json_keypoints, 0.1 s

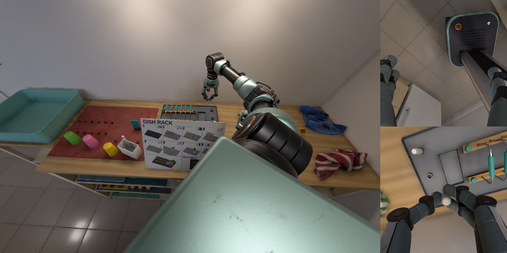R 434 -652 1066, 2 0 -100, 92 40 2, 1, tips 0 -10 145, 12 7 146, -12 10 146. L 145 258 868, -5 -4 -100, -15 -99 4, 126, tips 0 75 145, 12 -74 147, -12 -74 147. Base. Head -50 51. Camera 100 -60 1602, 40 -48 -78, -77 -64 0
{"right": {"points": [431.5, -651.8, 1185.9, 423.7, -655.9, 1065.7, 443.4, -647.3, 1066.1], "thumb": [0.0, -10.0, 145.0], "index": [11.5, 7.3, 146.5], "middle": [-11.5, 9.8, 146.0]}, "left": {"points": [151.2, 262.7, 987.4, 133.7, 186.2, 870.8, 156.3, 330.4, 864.4], "thumb": [0.0, 75.1, 145.4], "index": [11.5, -74.1, 146.5], "middle": [-11.5, -74.1, 146.5]}, "base": [0.0, 0.0, 0.000], "head": [-0.879, 0.889]}

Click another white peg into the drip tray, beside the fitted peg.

{"right": {"points": [404.4, -675.7, 1152.5, 397.9, -678.2, 1032.2, 416.7, -671.3, 1032.7], "thumb": [0.0, -3.7, 142.6], "index": [11.5, 3.9, 145.9], "middle": [-11.5, 3.7, 143.8]}, "left": {"points": [150.9, 262.6, 987.4, 133.4, 186.2, 870.9, 156.1, 330.4, 864.5]}, "base": [0.0, -0.1, 0.000], "head": [-0.878, 0.889]}
